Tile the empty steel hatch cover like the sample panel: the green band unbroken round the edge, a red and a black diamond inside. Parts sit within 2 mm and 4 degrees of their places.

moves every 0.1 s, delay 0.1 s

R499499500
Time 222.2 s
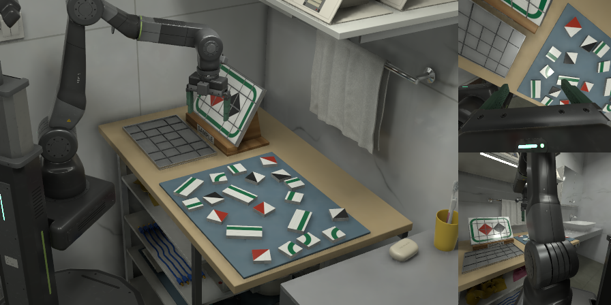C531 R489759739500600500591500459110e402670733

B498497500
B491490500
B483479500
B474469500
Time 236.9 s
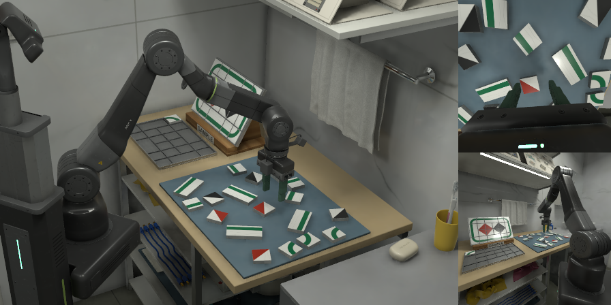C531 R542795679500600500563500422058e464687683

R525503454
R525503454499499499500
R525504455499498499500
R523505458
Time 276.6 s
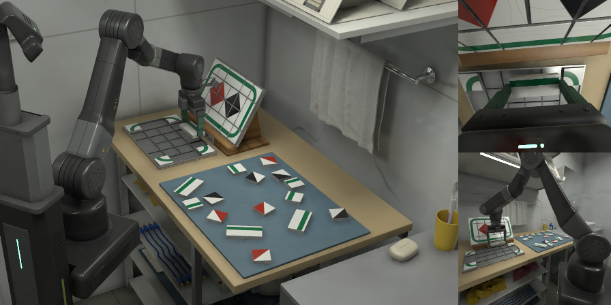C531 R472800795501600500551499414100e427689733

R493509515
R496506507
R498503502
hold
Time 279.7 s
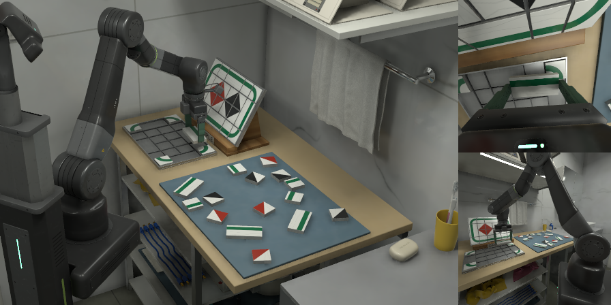C531 R478798776500600500542500409100e428682722

R515495449500506500500
R515495448499505500500
R515495448499505500500
R515496449500506499500
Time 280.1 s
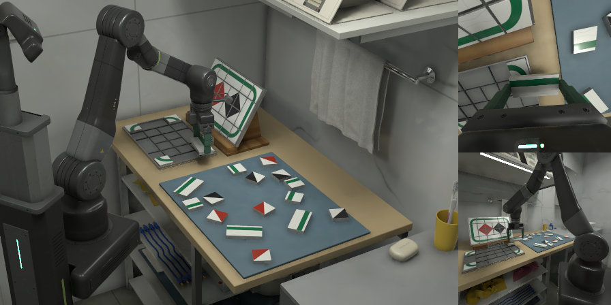C531 R485796754499600500534500406100e430677710

R515497449500506499500
R515497448499505500500
R515497448499505500500
R515498449499506500500
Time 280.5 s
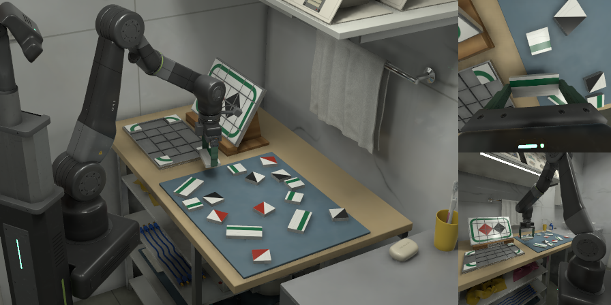C531 R492795732499600500526500404100e432674700

R515498449500506500500
R515499449500505499500
R515499448499505499500
R515500449499505500500
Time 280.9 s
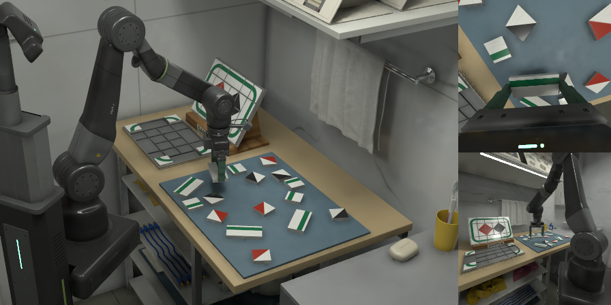C531 R499795710500600500518500402100e434673692

R515500449499506500500
R515501449499506500500
R515501449500505500500
R516502449500505499500
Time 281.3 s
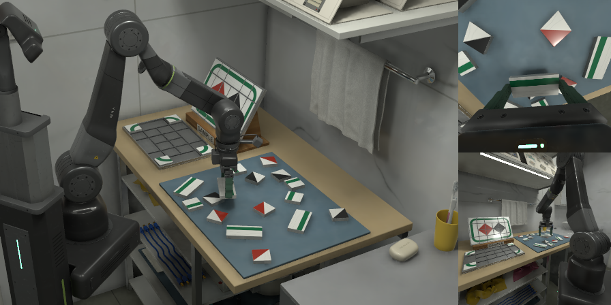C531 R505796691499600500511500401100e437673686

R516503449499506499500
R515504450499506500500
R514505452499505500500
R513506457499504500500
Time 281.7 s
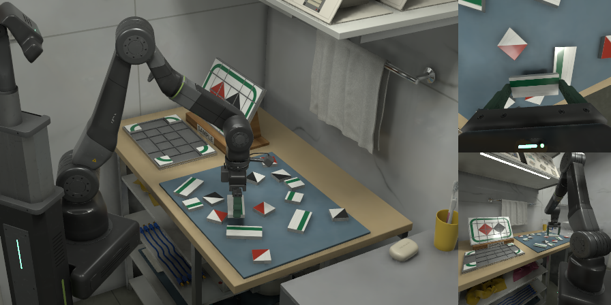C531 R512797670499600501503501400100e444675679

R511507464499504500500
R508508474
R505509484500502499500
R503509492
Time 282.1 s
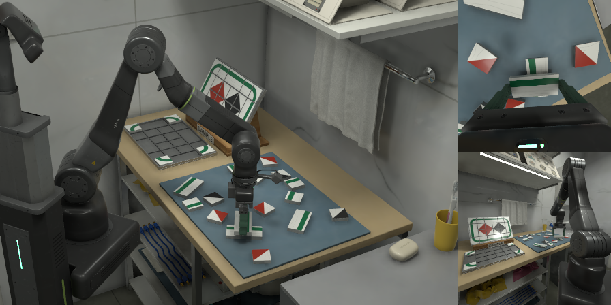C531 R517801656500600500498500400100e452679672

R500509497
R499509500
R499507500
R500508500
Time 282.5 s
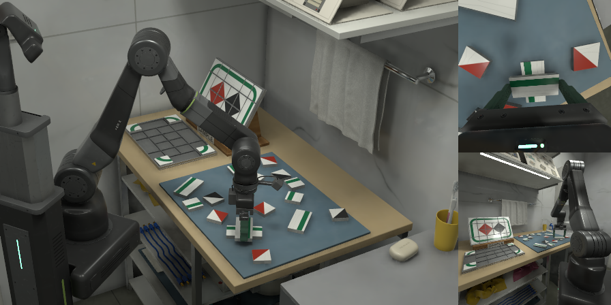C531 R517804655500600500497500400100e454680672

R499509500
R499510501
hold
hold
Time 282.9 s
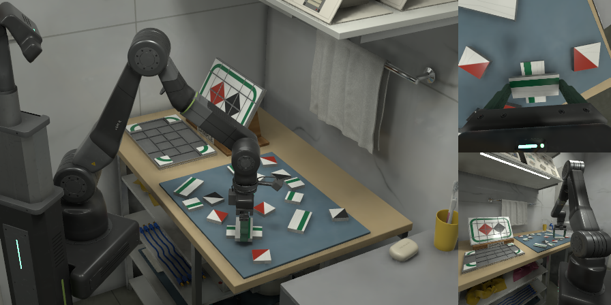C531 R518805655501600500497500400100e454680672

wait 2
R499507500
R499502500
R499496501500501501500
R499495501500506501500
R499495501500511500500
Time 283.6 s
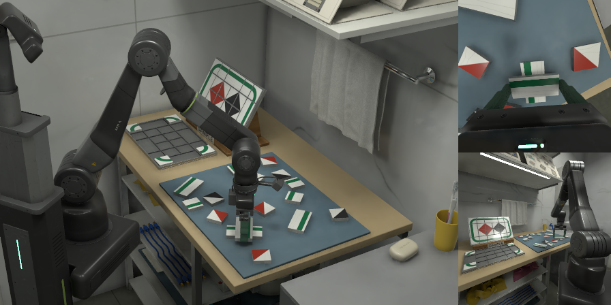C531 R518804655500600500496500400100e454680672

R499497500500515499500
R500497500500517500500
R500498500500518500500
R499498501500518500500
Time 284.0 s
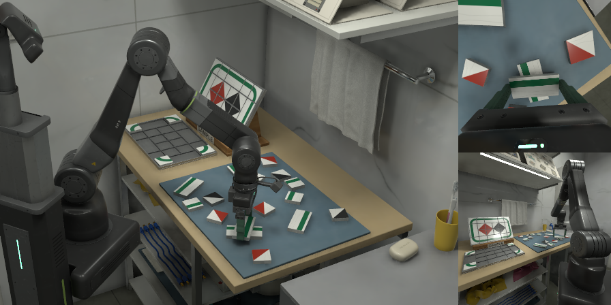C531 R518803655500600500476500403100e453680672

R499498501500518500500
R499498500500518500500
R500498500500518500500
R500498500500518500500
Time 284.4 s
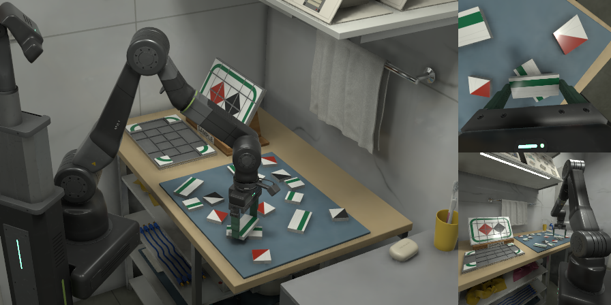C531 R518803655500600500451500413100e453680672

R499498500500518500500
R499498500500518500500
R499498500500518500500
R499498501500518500500
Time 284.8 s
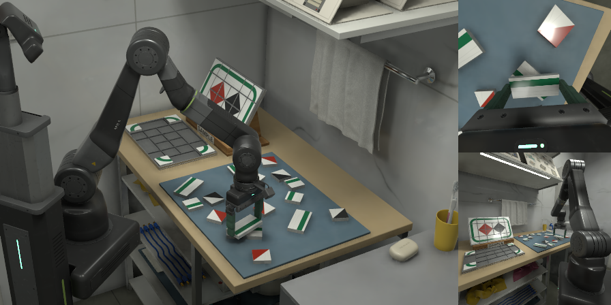C531 R518802654500600500427500432100e453680672

R499498501500518500500
R499498500500518500500
R500499500500518500500
R500499500500518500500
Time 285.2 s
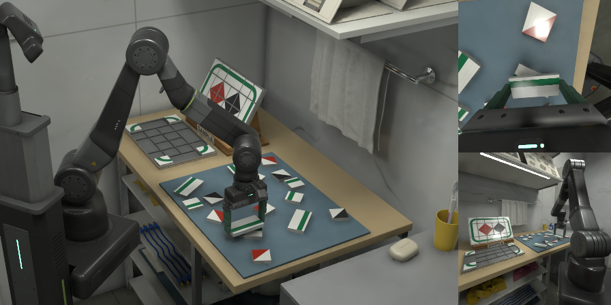C531 R518802655500600500413500451100e453679672

R499498500500518500500
R499498500499518500500
R499498501499517500500
R499498501500516500500
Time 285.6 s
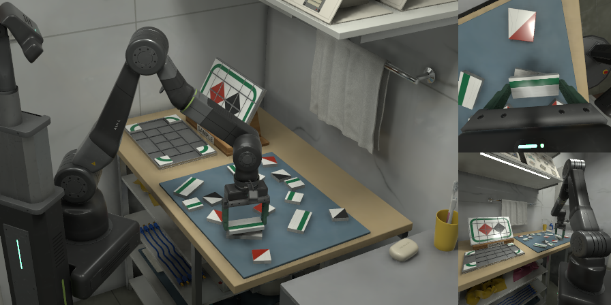C531 R518801654500600500403500476100e453679672

R499498500500514499500
R499499500500512499500
R499499500500509500500
R500499500500506500500
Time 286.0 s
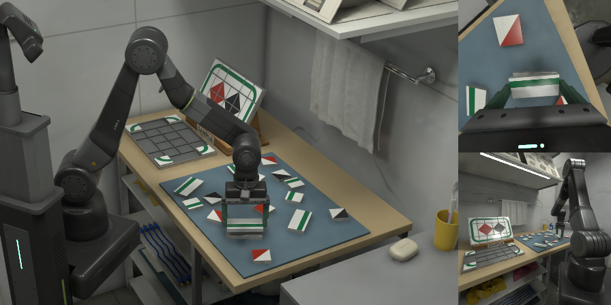C531 R518801655500600500400500497100e452679672

hold
hold
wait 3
R499497501500497500500
R499496502500494500500
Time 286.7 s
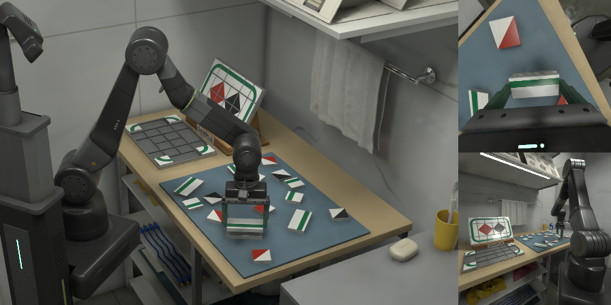C531 R518801654500600500400500502100e452679672

R499496503500491500500
R499497503500488500500
R500496503500484500500
R500496504500482500500
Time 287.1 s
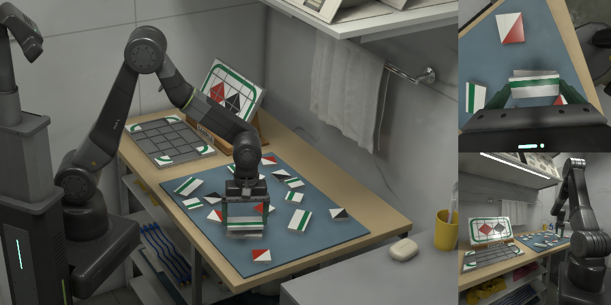C531 R518800656500600500401500487100e451679672

R499497504500481499500
R499498504500481499500
R499497504501481500500
R500497505501480500500
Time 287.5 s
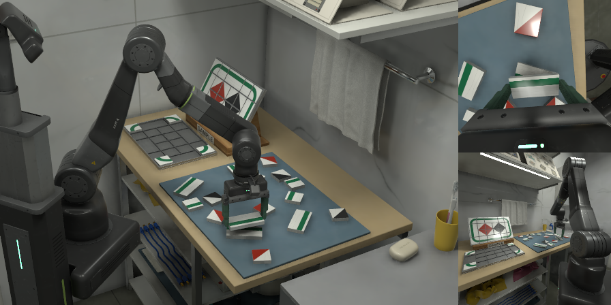C531 R518799657501600500409501459100e450678673

R500498504500480500500
R499498504500481500500
R499498504500481500500
R499498505500481499500
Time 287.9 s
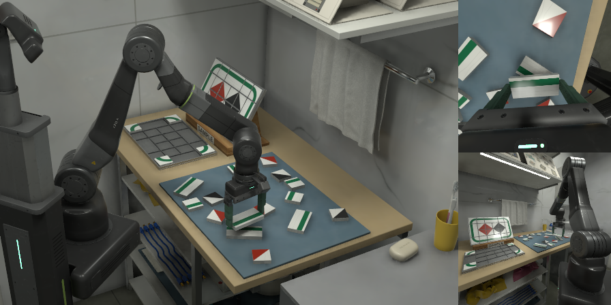C531 R518799659500600501424501435100e450678674

R499498505500481499500
R499498504500481500500
R499499504500481500500
R500499504500481500500
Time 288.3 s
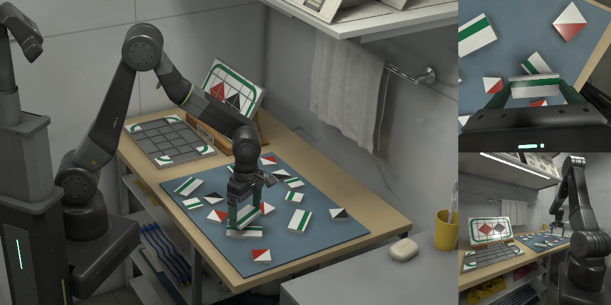C531 R518798661500600501446501416100e450678674

R499499504500481500500
R499499504501481500500
R499500504501481500500
R499500504500482500500
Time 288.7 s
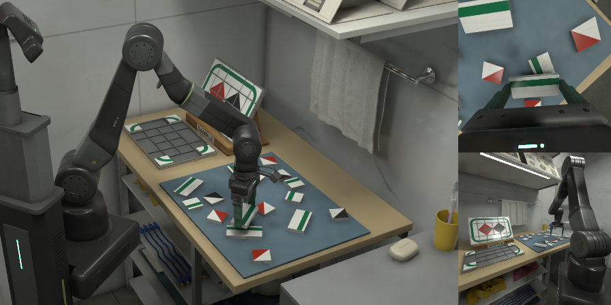C531 R518798662500600502472502404100e450678675

R499500504500485500500
R499500503500488500500
R499501502500491500500
R499501501500494500500
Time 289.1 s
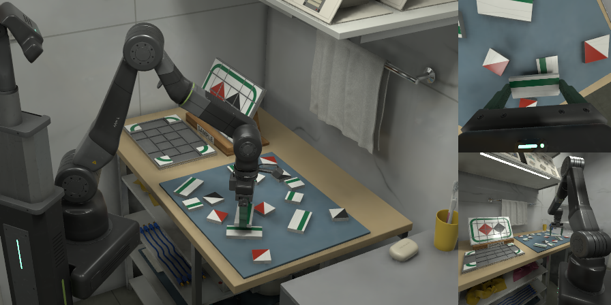C531 R518799664500600502493502400100e450678675

R499500501500497500500
hold
hold
hold
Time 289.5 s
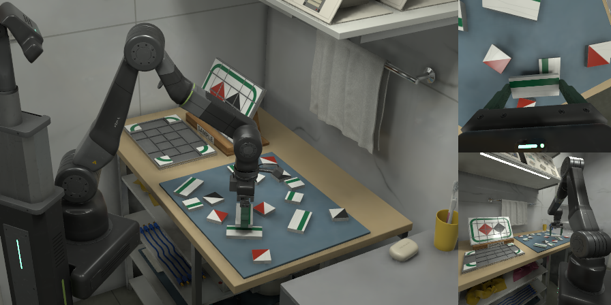C531 R518799664499600502497502400100e450678675

hold
R499499499
R499497495
R499496489
R498499483499500499500
R498503480498500499500
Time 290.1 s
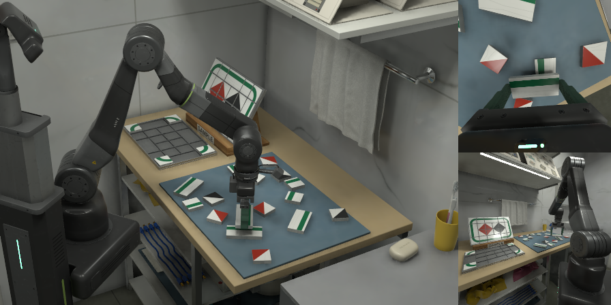C531 R518799660500600502497502400100e450678674

R498505484
R499506490499500500500
hold
R499501499
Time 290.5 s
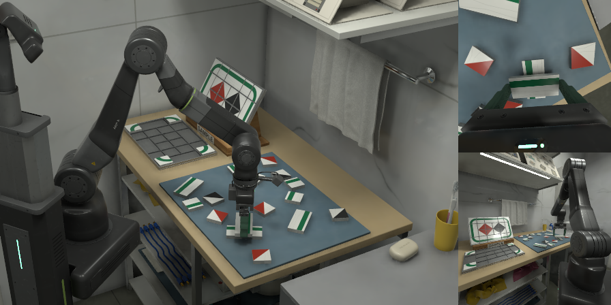C531 R517801655500600500497500400100e452679672

hold
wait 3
R499498501500503500500
R499497501500506500500
R499497501500510501500
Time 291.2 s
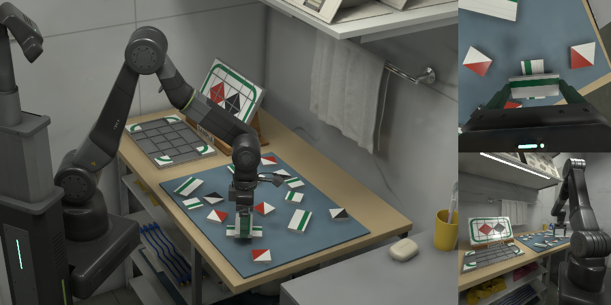C531 R517801655500600500494500400100e452679672

R499497501500513501500
R499497502500515501500
R499497502500518501500
R499497502501519502500
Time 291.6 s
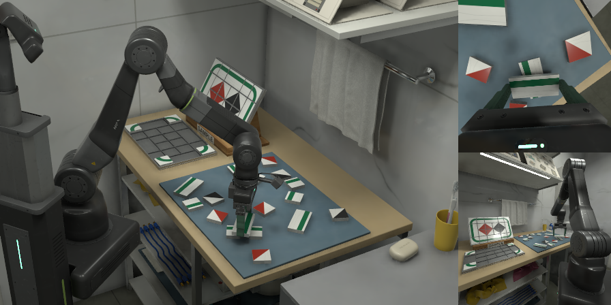C531 R517800655498600500474500403100e452679672

R499497502501519502500
R499497502501519501500
R499497502500519501500
R499497502501519501500
